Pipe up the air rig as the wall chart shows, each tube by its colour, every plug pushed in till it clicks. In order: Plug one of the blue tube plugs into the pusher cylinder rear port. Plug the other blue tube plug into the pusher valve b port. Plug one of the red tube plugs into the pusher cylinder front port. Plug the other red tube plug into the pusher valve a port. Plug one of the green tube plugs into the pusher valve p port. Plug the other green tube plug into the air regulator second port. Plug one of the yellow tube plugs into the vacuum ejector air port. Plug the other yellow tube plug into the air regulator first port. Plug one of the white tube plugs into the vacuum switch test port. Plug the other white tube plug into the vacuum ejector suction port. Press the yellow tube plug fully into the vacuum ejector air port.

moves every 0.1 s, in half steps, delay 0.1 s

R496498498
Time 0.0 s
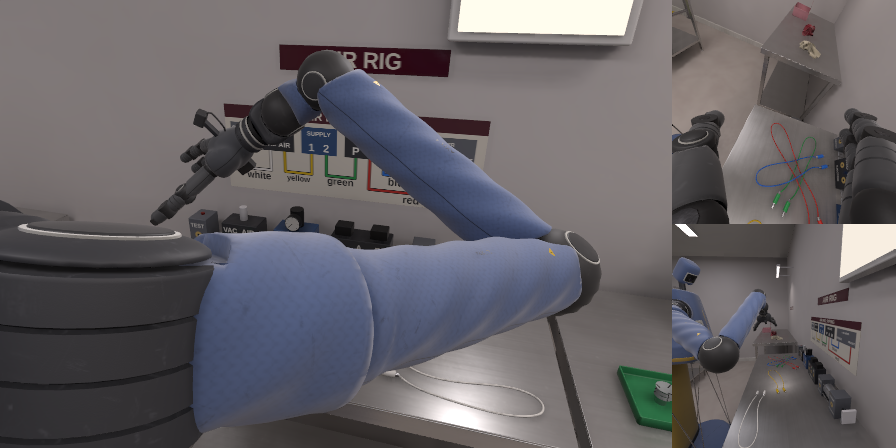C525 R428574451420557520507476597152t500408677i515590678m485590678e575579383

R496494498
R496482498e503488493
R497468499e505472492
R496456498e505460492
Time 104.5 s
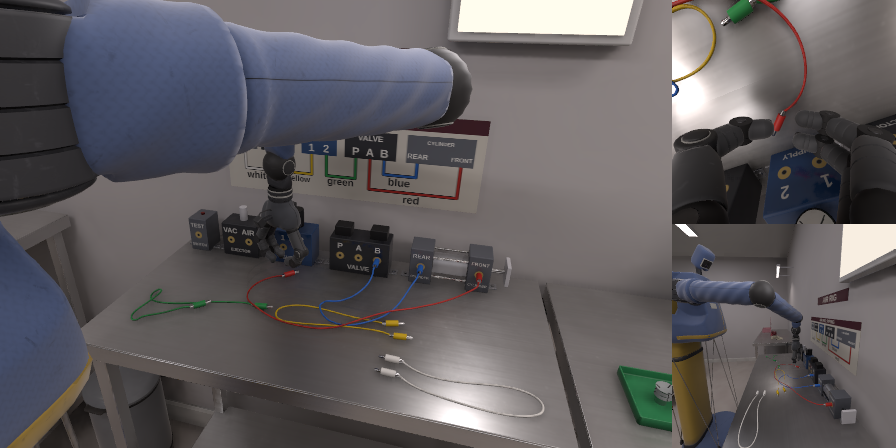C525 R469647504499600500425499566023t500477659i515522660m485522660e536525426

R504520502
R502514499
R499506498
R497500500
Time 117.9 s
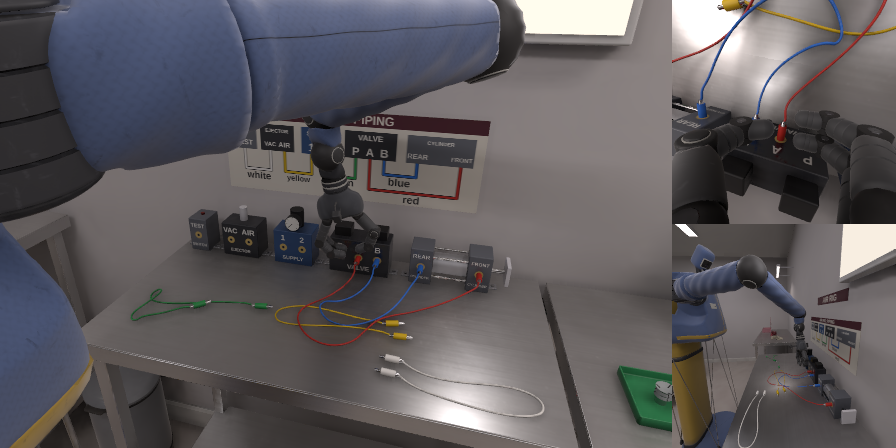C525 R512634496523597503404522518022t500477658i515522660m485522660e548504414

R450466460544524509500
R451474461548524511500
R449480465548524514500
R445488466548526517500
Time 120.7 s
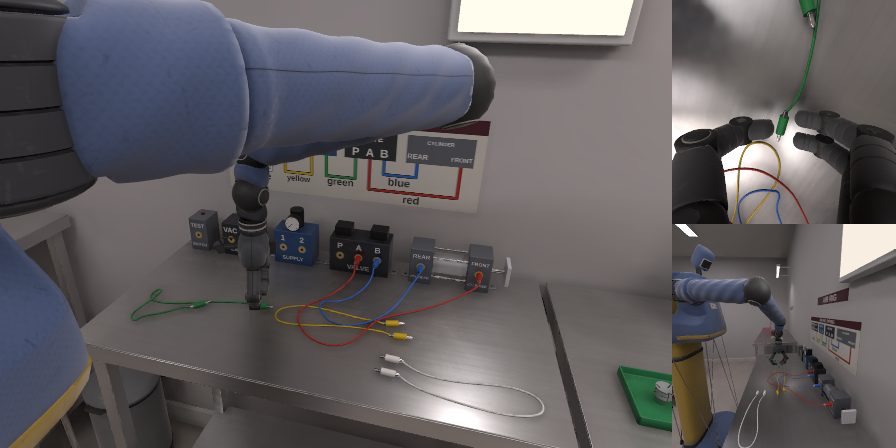C525 R457652470499600500493500600022t500477658i515522660m485522660e542523420

R497508500500498500500
R494522499500496500500
R494524499
R497518500
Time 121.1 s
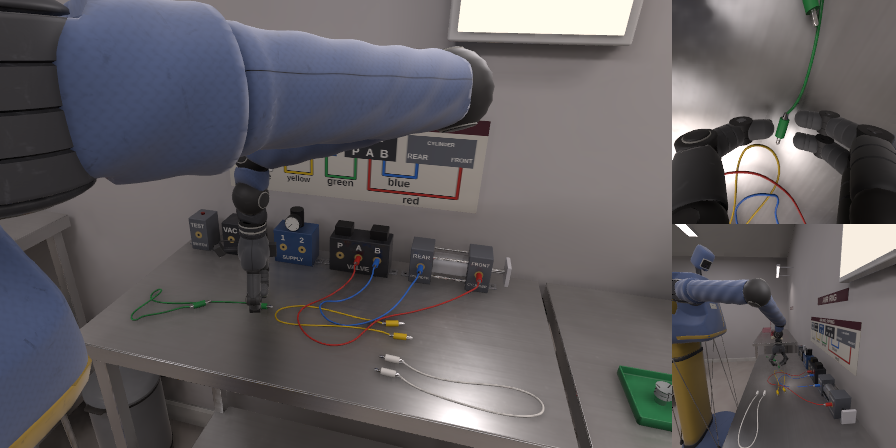C525 R457655470499600500491500600022t500477658i515522660m485522660e542525420

R499512498
R498508497
R498504497
R498504497
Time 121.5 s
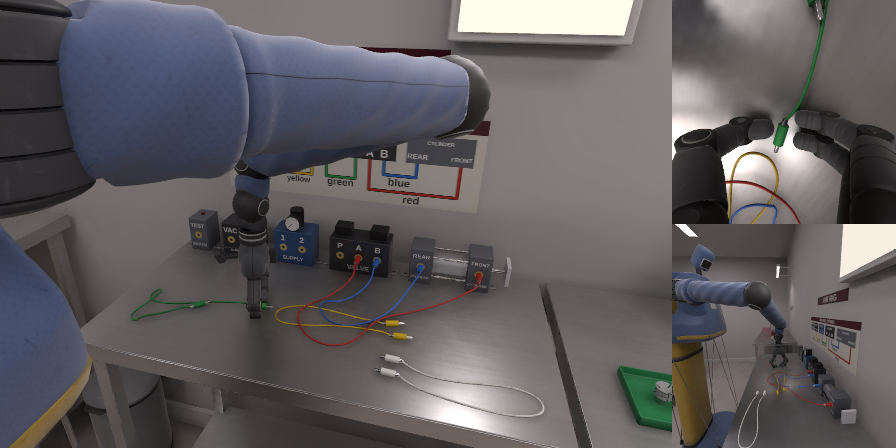C525 R457658470499600500491500600022t500477658i515522660m485522659e541527421

Rt500500501m500500501
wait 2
Rt500504501i500496501m500496501
hold
Rm500496501
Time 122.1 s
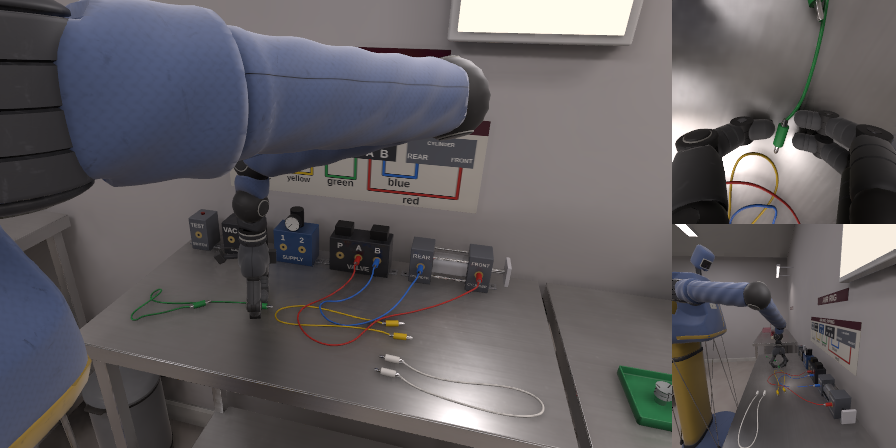C525 R457658470499600500491500600018t500479658i515520660m485520659e541527421

Rt500500499i500499500m500500501
Rt500502499i500498499m500499500
Rt500503498i500497498m500497499
Rt500504499i500497499
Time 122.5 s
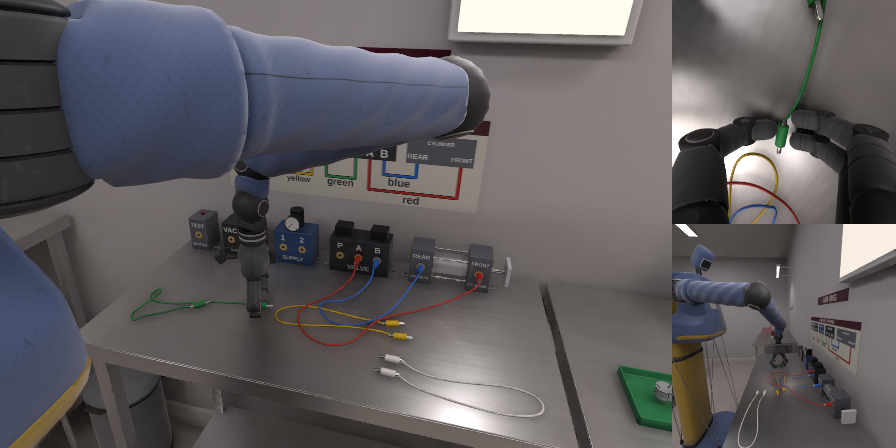C525 R457658470499600500491500600013t500481657i515517659m485518659e541527421

Ri500497499
Rm500498500
Rt500502499
Ri500498500m500498500
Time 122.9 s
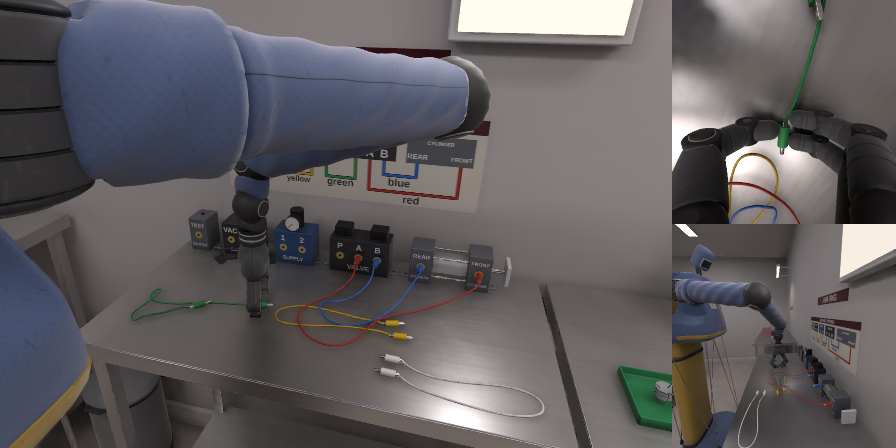C525 R457658470499600500491500600009t500484657i515515658m485516658e541528421

hold
Rt500503499i500497500m500497500
Rt500504498i500496499m500496499
Rt500505498
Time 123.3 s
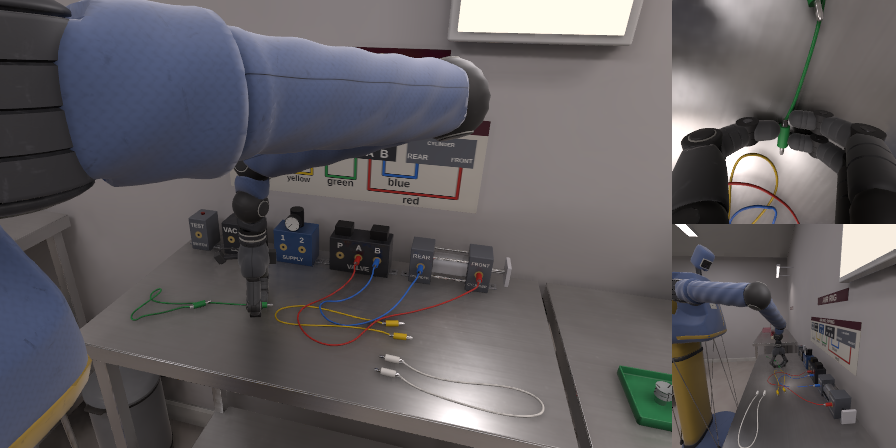C525 R457658470499600500491500600008t500484657i515515659m485516658e541528421

Ri500496498m500495499
R498500497i500496499
R498496497
R498492497
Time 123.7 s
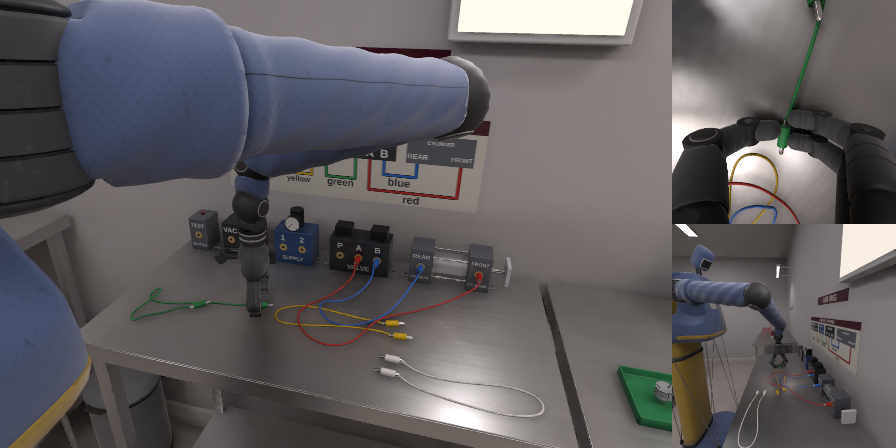C525 R457658470499600500491500600007t500485657i515514659m485515659e541528421

R499486498t500505498i500495498
R499482498m500495498
R499480498
R498480497t500505498
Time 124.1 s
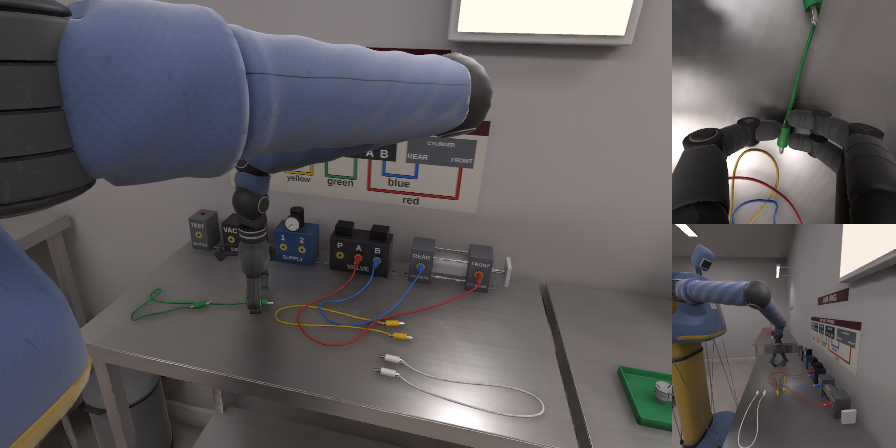C525 R457656470499600500491500600006t500485657i515513659m485515659e542526420

Rm500494498
R497494500
Ri500495498
Rt500506498
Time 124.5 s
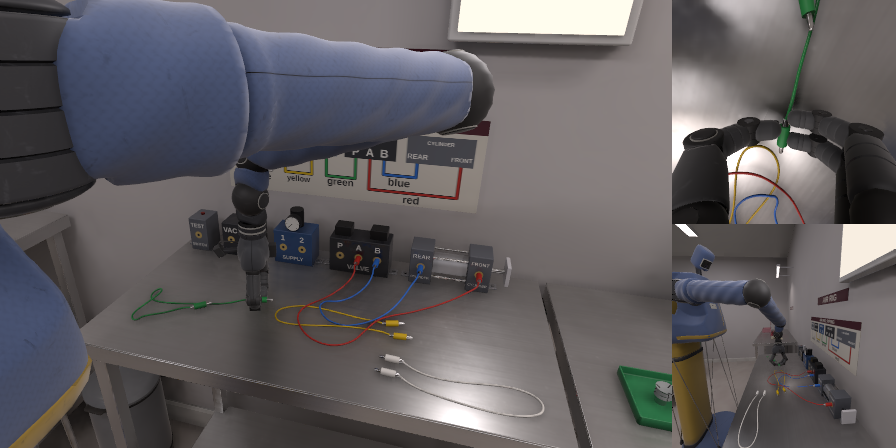C525 R457654470499600500491500600006t500485657i515513659m485515660e542525420

hold
hold
Rm500494497
Ri500494497
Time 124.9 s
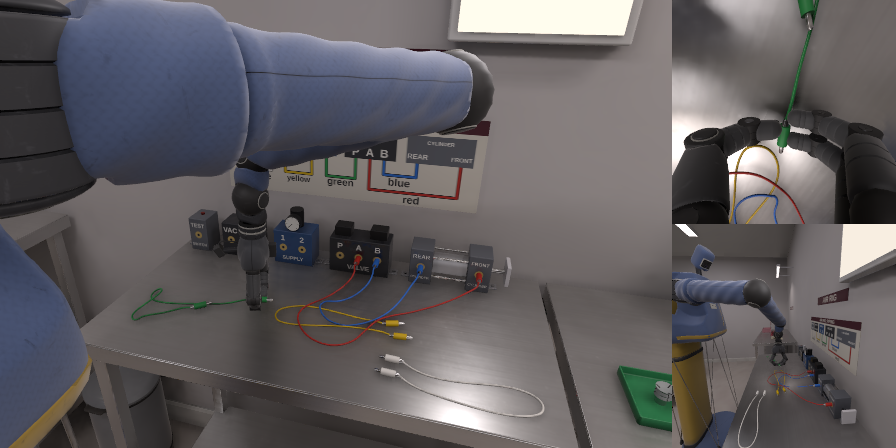C525 R457654470499600500491500600006t500486658i515513660m485515660e542525420

hold
hold
hold
R497486500
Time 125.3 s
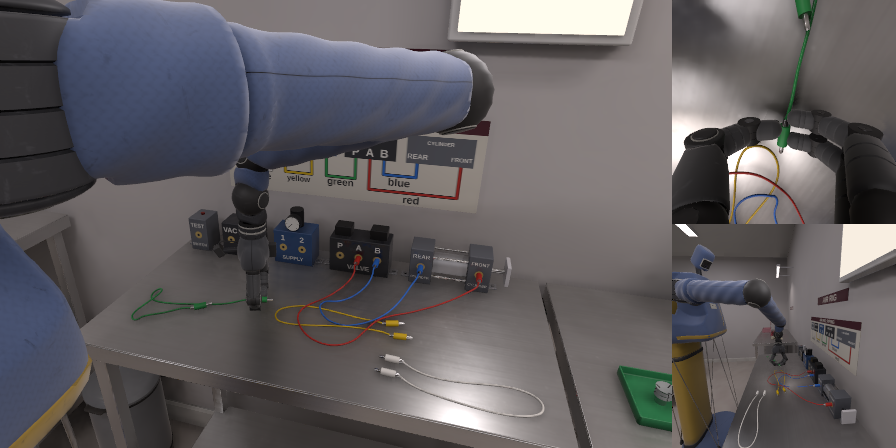C525 R457654470499600500491500600006t500486658i515513660m485515660e542525420

R499472498t500508496i500493497m500492496e503484498
R503454500502496499500e506470495
R506442501505492496500e512462493
R510436503514484495500t500508496i500493496e520460483
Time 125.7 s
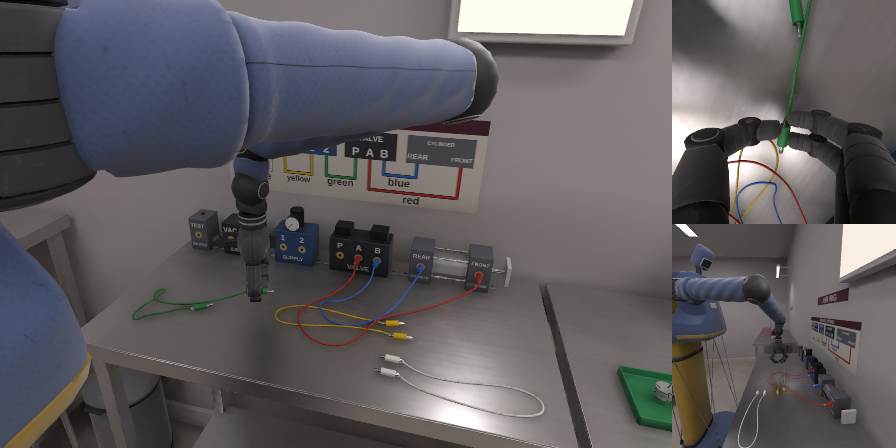C525 R458647471499600501489499599005t500486658i515513660m485515660e543521420

R515436504526476491500m500491496e528460471
R523436508536470488500e537462462
R526450505541468484500e541476454
R534456509543468481500
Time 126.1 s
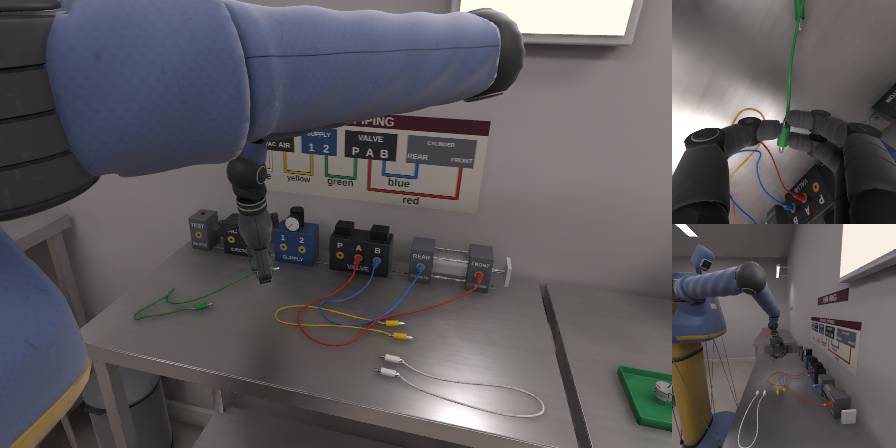C525 R462634473504597523470480593005t500486658i515512659m485514660e548512414

R538464511543466478500
R546474511538464474500
R553478511530464470500
R558490511513462468500e540504440
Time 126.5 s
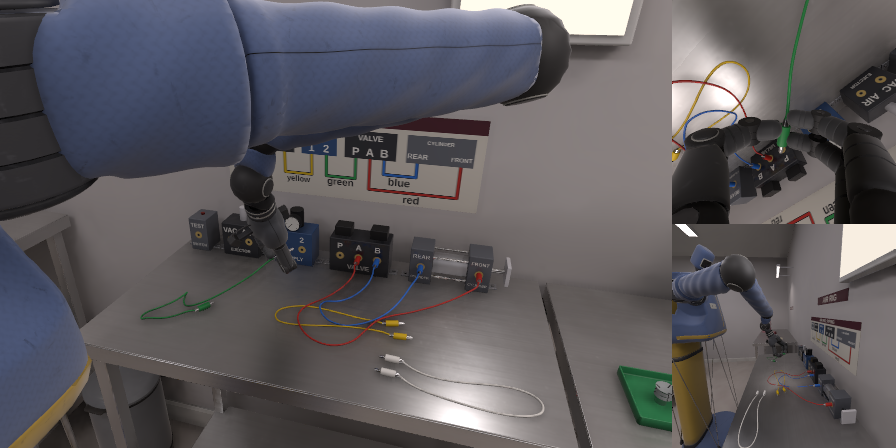C525 R472626476510585551442463573005t500486658i515512659m485514660e558511403

R562502513498462467500e528492454
R559512519480464470500e510484480
R552520519465466473500e492478513
R543524521456470478500e475474536
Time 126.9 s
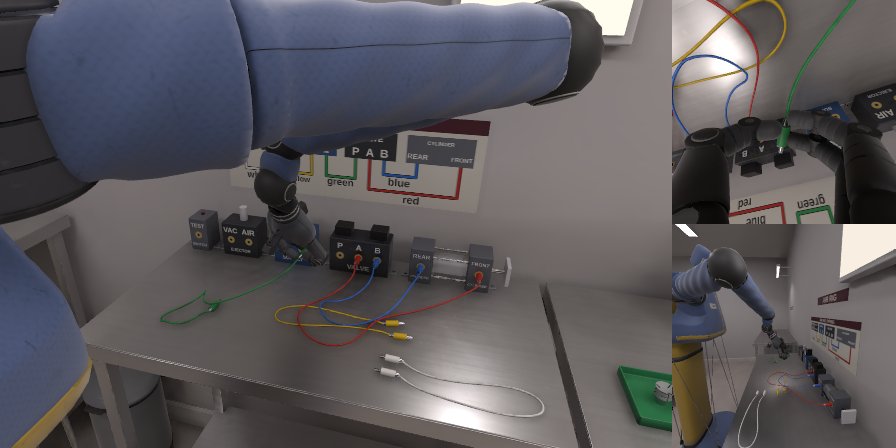C525 R486628480515586549417484554005t500486658i515512659m485514660e563509395

R537528523450474483500e460478557
R534534525448476487500e448486571
R532534529449476488500
R528536531454476489500
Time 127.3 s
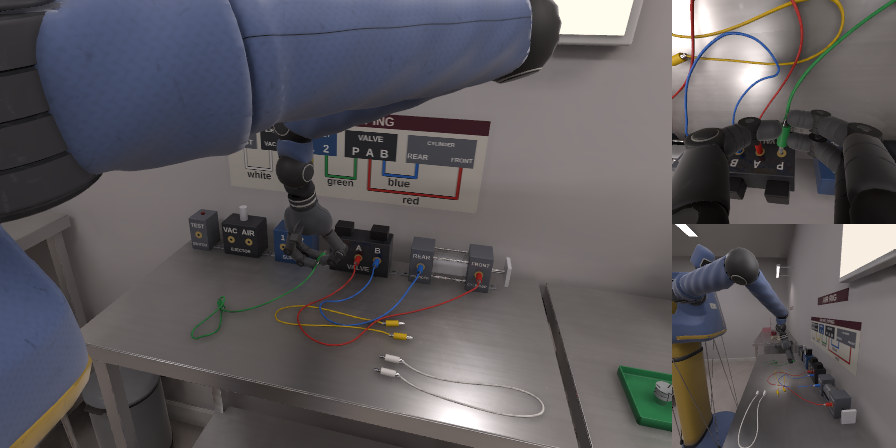C525 R495636484518596519407511536005t500486658i515512659m485514660e555504406

R525534534461480492500
R522532536475486494500
R519526538488490497500
R512518533496494498500
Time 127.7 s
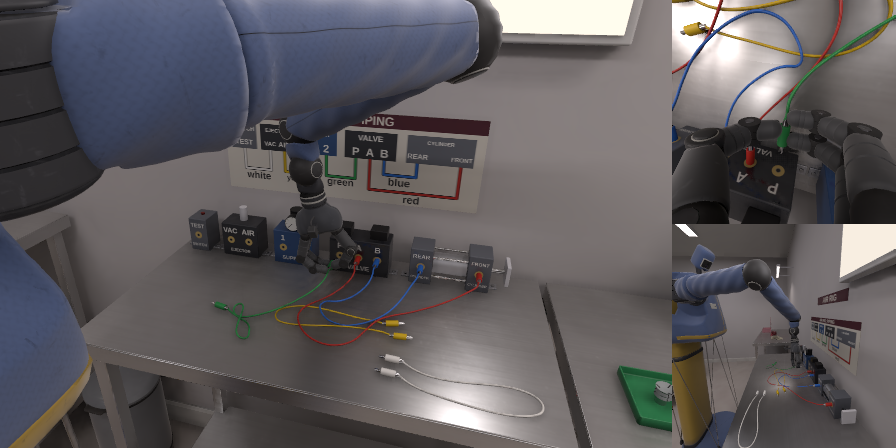C525 R501644492522598498404522518005t500486658i515512659m485514660e542506421

R509510528e480506520
R503504518e487504512
R501500512
hold
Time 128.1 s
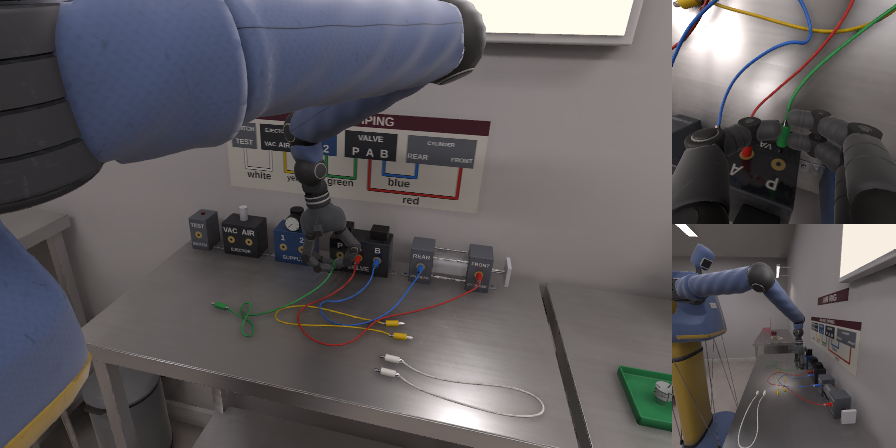C525 R503647497522597497404523516005t500486658i515513660m485514660e538507425

R500492503
hold
hold
hold
R500498510t500512494i500490495m500489495
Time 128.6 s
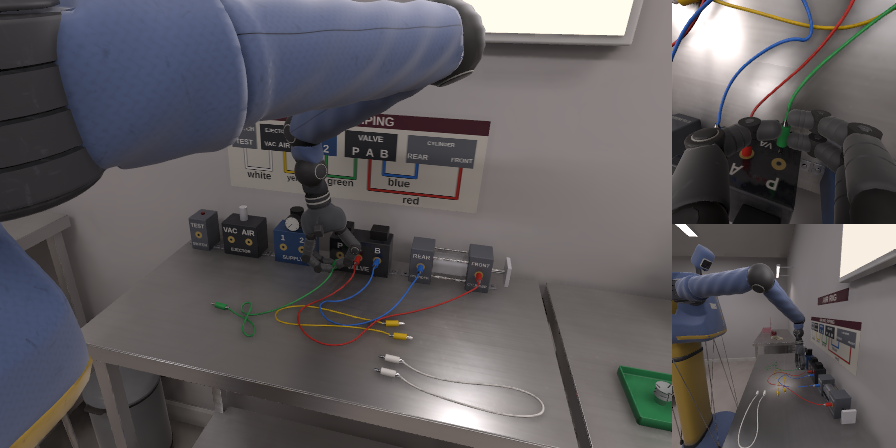C525 R503647498523597498404523517005t500486658i515513660m485514660e538508425

R502498519498498501500t500512493i500489495m500488494
R502496519t500512493i500489494
R502496513t500512493
R502496509i500489494
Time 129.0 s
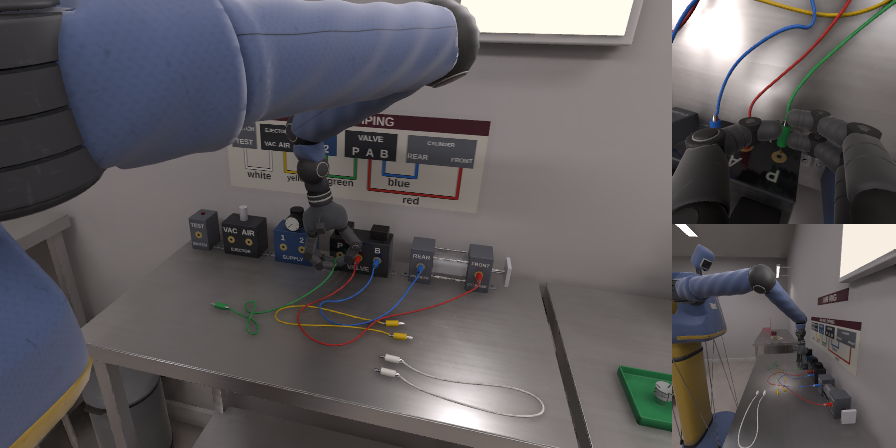C525 R504647502522598497404522515004t500487658i515512660m485514660e536509426

R500496507
R499496506
R499496506
R500496507
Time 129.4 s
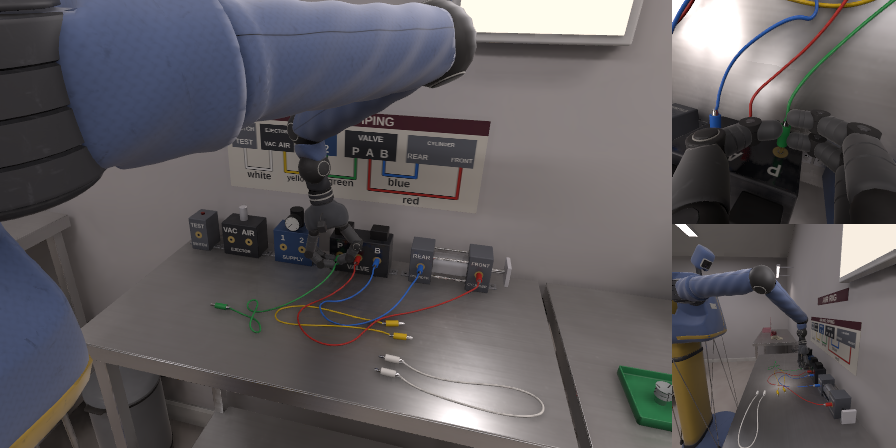C525 R504647504522598497404522516004t500487658i515512660m485514660e535509427

R500496510
R501496512
R502496513
R501496514502500499500
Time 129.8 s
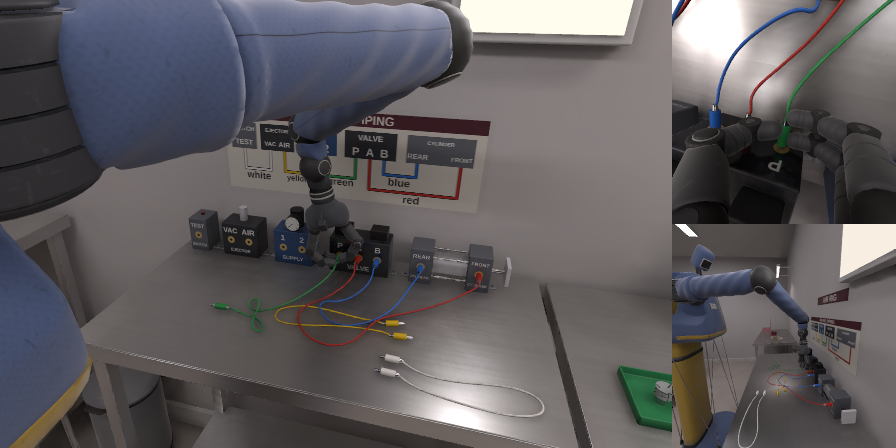C525 R505647505522598497404522515004t500487658i515512660m485514660e534509428

R502496516
R502496519
hold
R499496506
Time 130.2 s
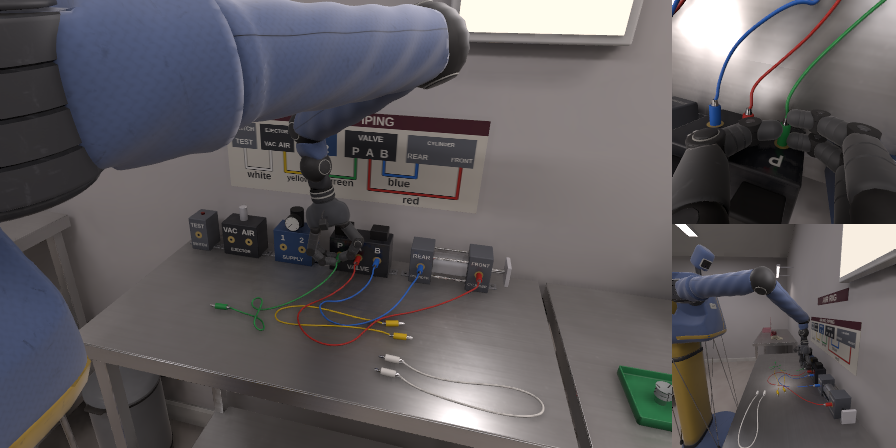C525 R505647507522597497404522516004t500487658i515512660m485514660e533510429

R498496501
R498496497
R495496494
R495496494
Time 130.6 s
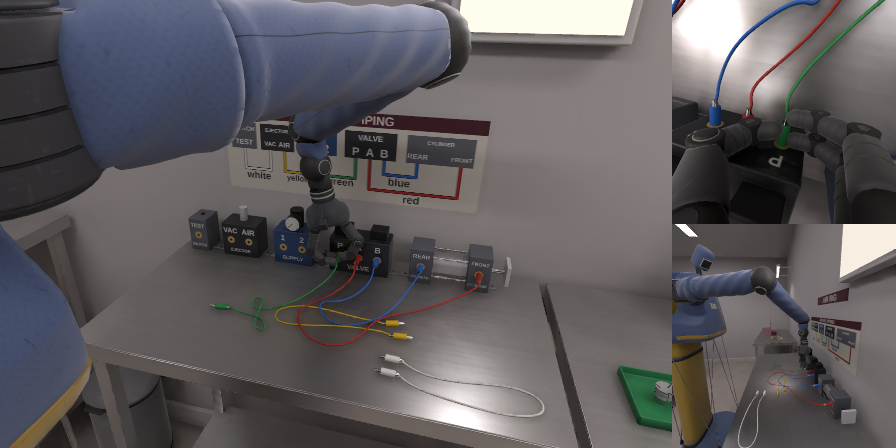C525 R505647507522597498404522516004t500487658i515512660m485514660e534509428

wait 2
Rt500511494i500491495m500490495
Rt500503497i500498497m500497497
Rt500494500i500506499m500505499
Rt500490501i500509500m500508500
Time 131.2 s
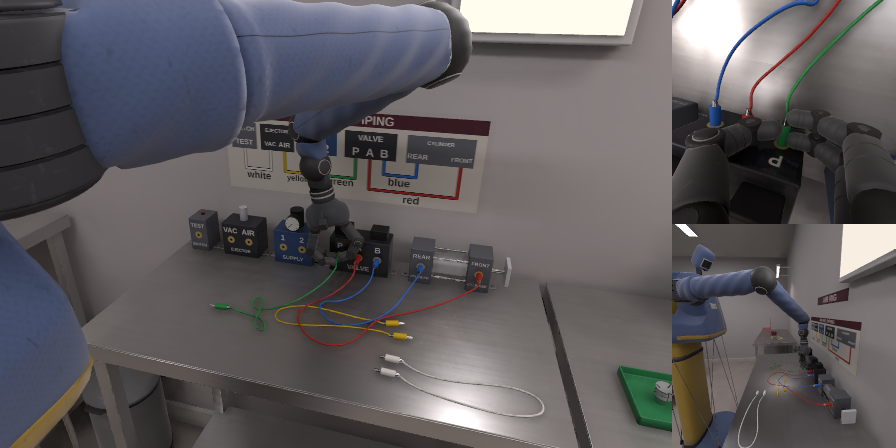C525 R505647507522597498404522516005t500486658i515513660m485515660e534509428

Rt500490502i500509500m500508500
Rt500494501i500506501
Rt500498500i500502500m500501500
hold
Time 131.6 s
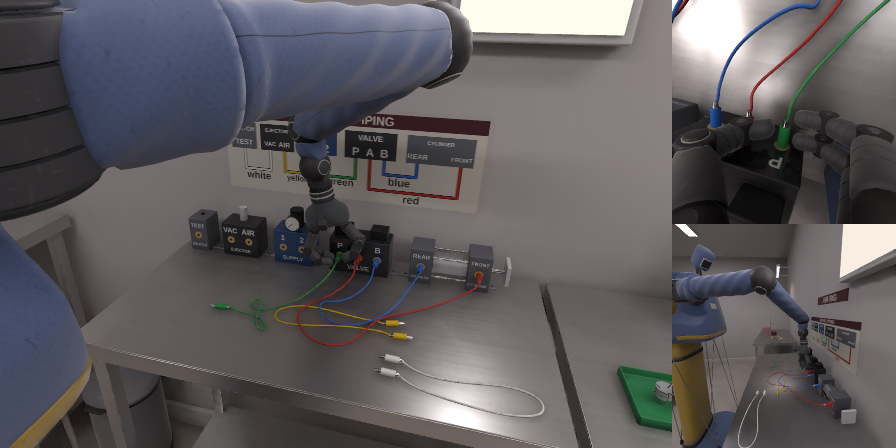C525 R505647506522597498404522516023t500476659i515522660m485522660e534509428

R498492497t500501500
R495480494
R490464487e502480499
R484450479
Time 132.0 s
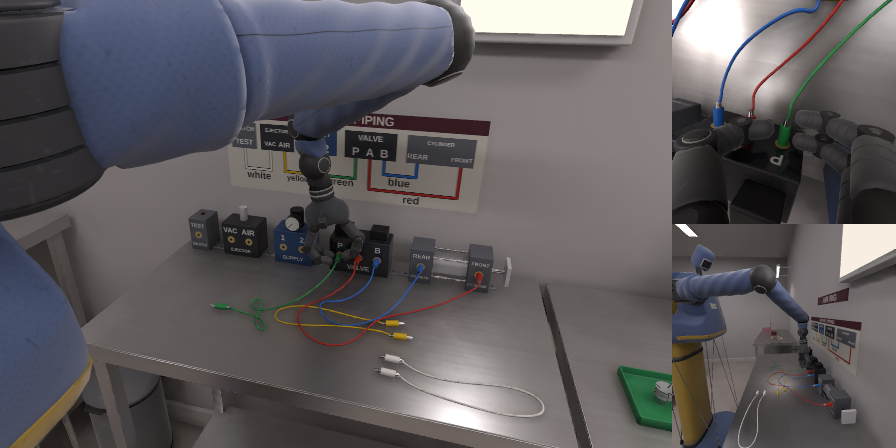C525 R505645505522597498404522516022t500477659i515522660m485522660e535508428

R473440470503494500500
R462442459506484501500
R455444456514474502500
R452456456526466501500
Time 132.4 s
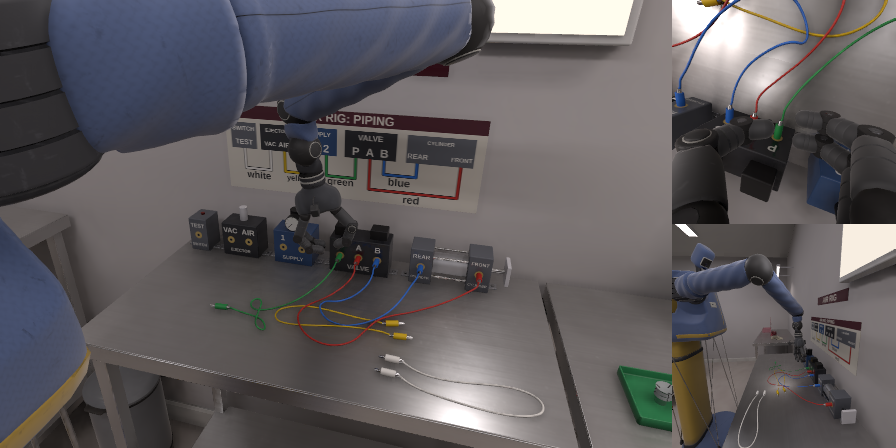C525 R498633499522597504403522508022t500477659i515522660m485522660e539500423

R450466457534462499500e557484433
R449474458539460498500e557494430
R447480459538458494500e552508436
R444480465536458491500e542514449
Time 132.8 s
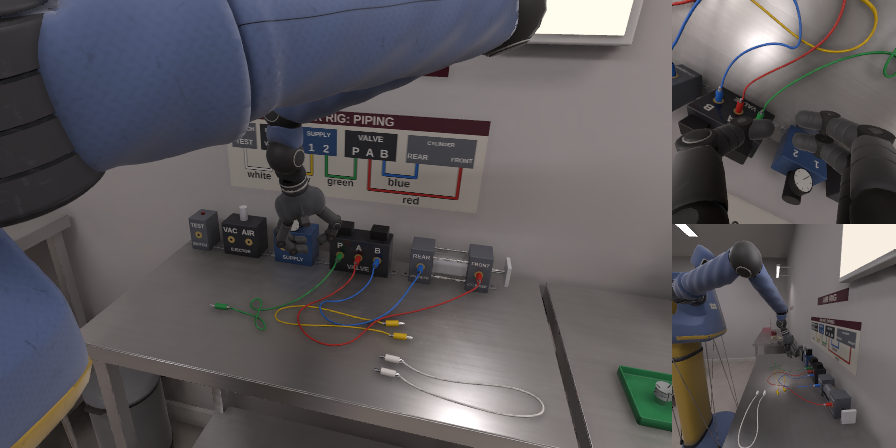C525 R488626490518592535404524486022t500477659i515522660m485522660e551496410

R439490465530456487500e531522462
R438494467524454482500
R434498469514454479500
R432504469503454478500
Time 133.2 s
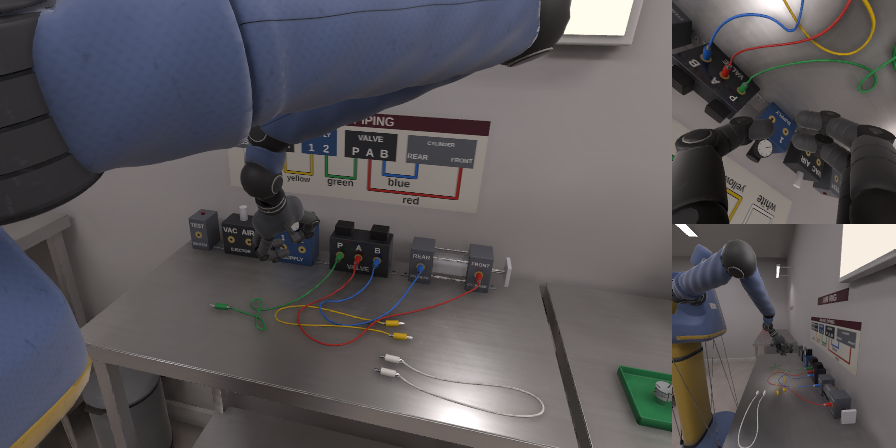C525 R475624484513581557417540462022t500477659i515522660m485522660e555499405

R431508471495454476500e479502526
R432510473490454477500e472494533
R435514473483454478500e466488538
R441518474474458479500e456480545
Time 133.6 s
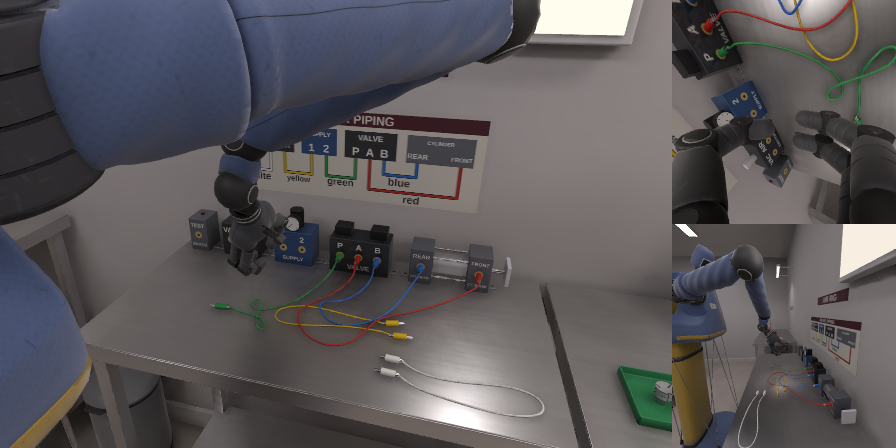C525 R461626478507582557443550435022t500477659i515522660m485522660e550499412

R446520478467462482500
R448522481459464485500
R452528483454464489500
R455534483454466492500
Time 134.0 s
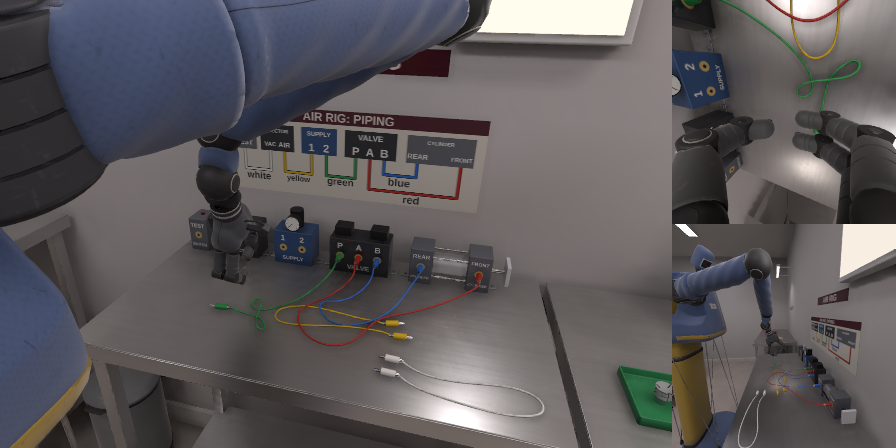C525 R449632473504593536473535410022t500477659i515522660m485522660e537494424

R461538484456468495500e446508545
R465542486460470497500
R472544489470474500500
R478544491480480500500
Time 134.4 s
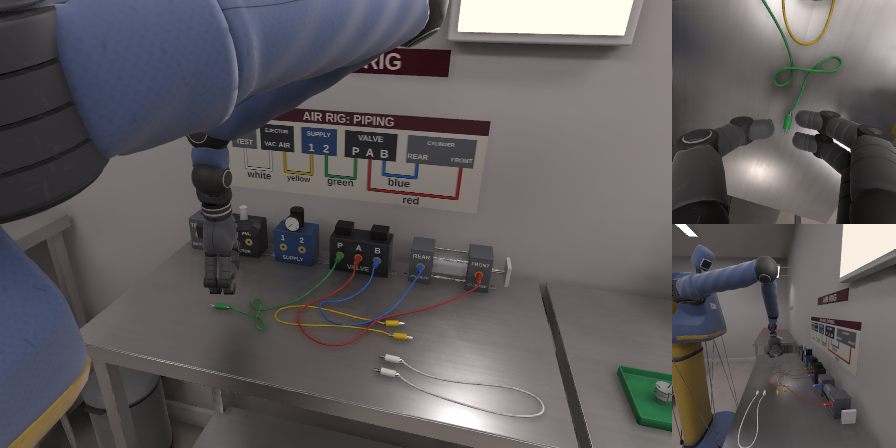C525 R441641469502600507497507400022t500477659i515522660m485522660e525495434

R487540492490486500500
R492532496496492501500
R495524496
R496514498
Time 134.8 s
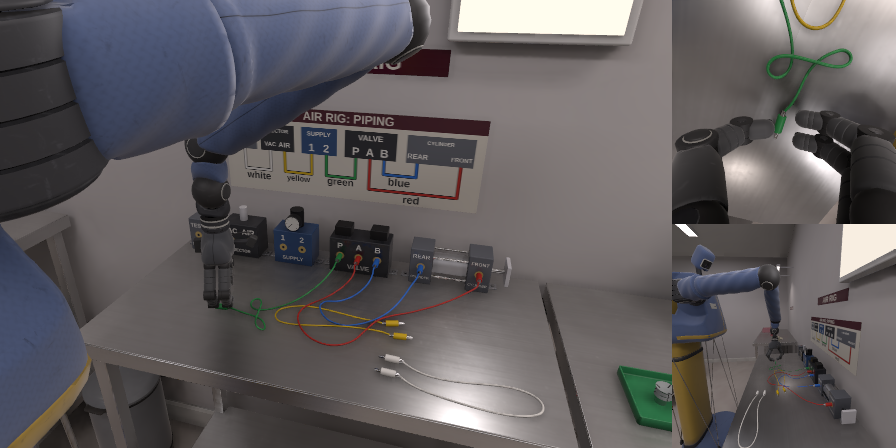C525 R439650468501600499506499400022t500477659i515522660m485522660e521502438

R498506497
hold
hold
R497498500
hold
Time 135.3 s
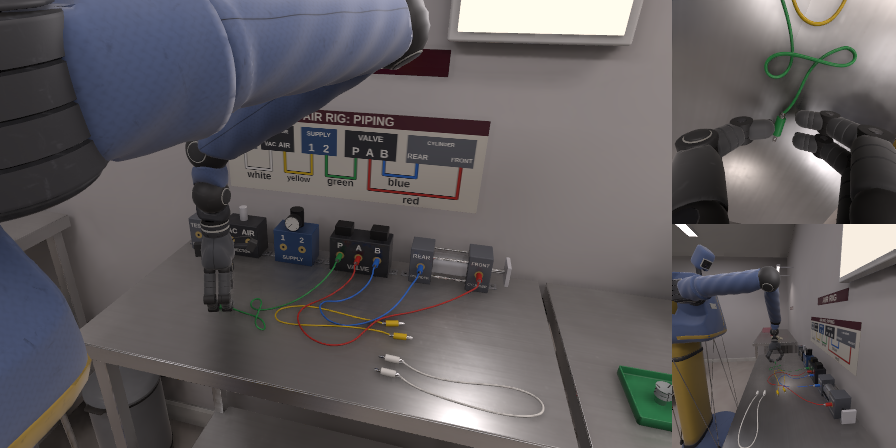C525 R439652468501600499506499400022t500477659i515522660m485522660e520504438

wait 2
R496510501502502499500
R497522502502506499500e494520505
R496524501e498518504
R496518501e500516500
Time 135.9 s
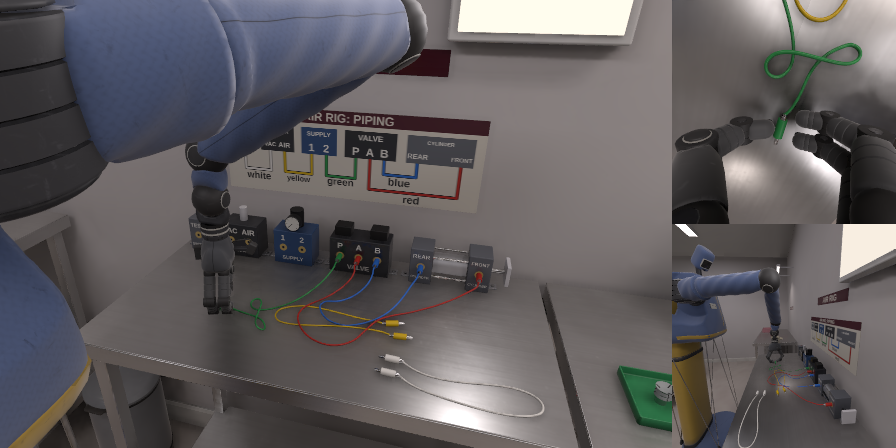C525 R439655468502600500504500400022t500477659i515522660m485522660e519506439

R497512500e498514501
R499512496e502514499
R499502498e502504499
R496504498
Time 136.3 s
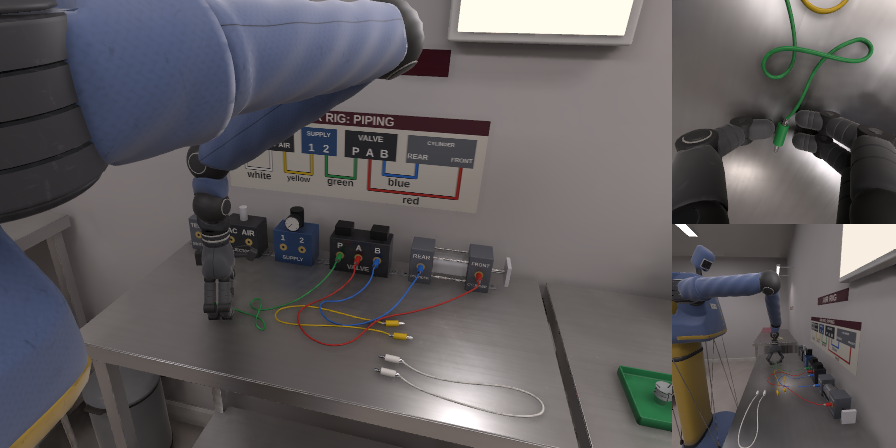C525 R439658468502600500504500400022t500477658i515522660m485521660e519508440

Rm500501501
Rt500499501
Ri500500501
hold
Rm500502502
Rt500498501
Rt500503501i500496500m500497501
Rt500504501m500496501
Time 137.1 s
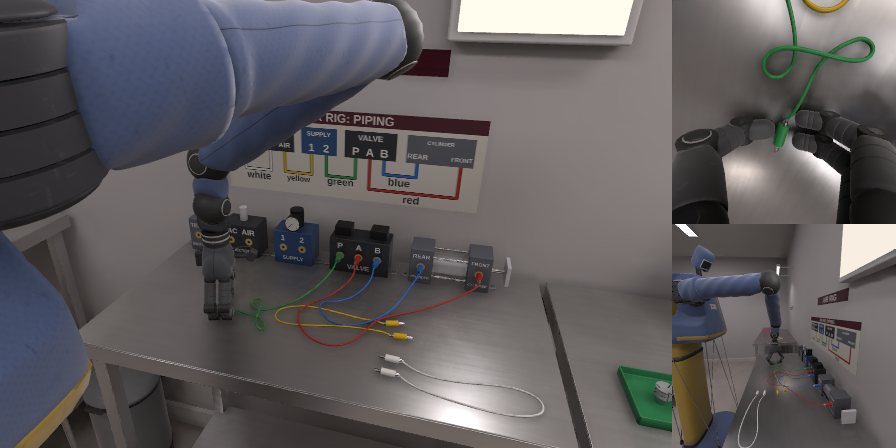C525 R438658468501600500504500400021t500478658i515522660m485521659e519508440

Ri500495501
Rt500501500i500499500m500499500
Rt500502499i500498499m500499499
Rt500503498i500497498m500497499
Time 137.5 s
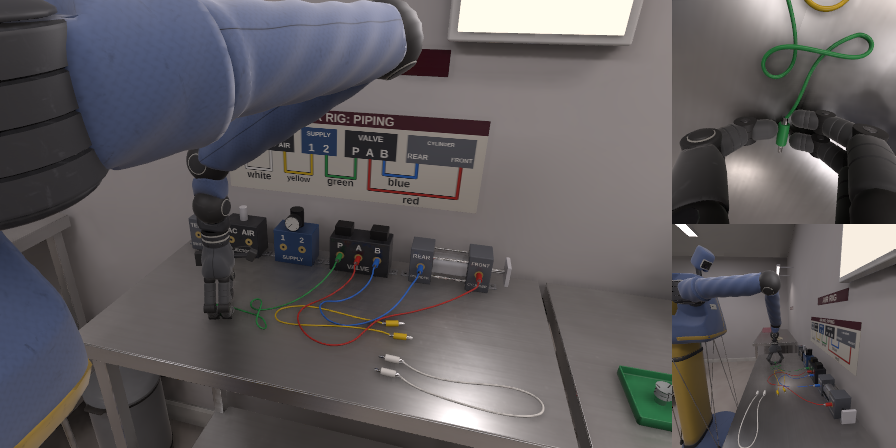C525 R438658469501600500504500400014t500481658i515518660m485517659e519508440

Ri500497499
hold
Rt500502500
Ri500498500m500498500
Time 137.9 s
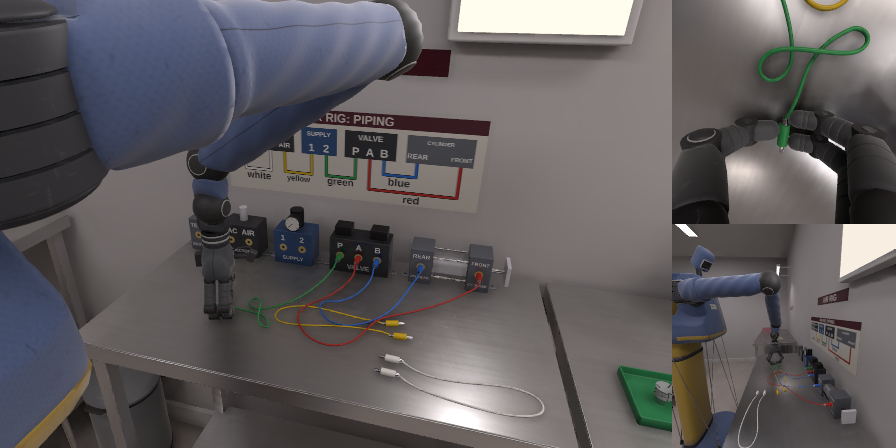C525 R438658468501600500504500400010t500483657i515516658m485516658e518508440

Rt500503500
hold
hold
Rt500504498i500496499m500496499
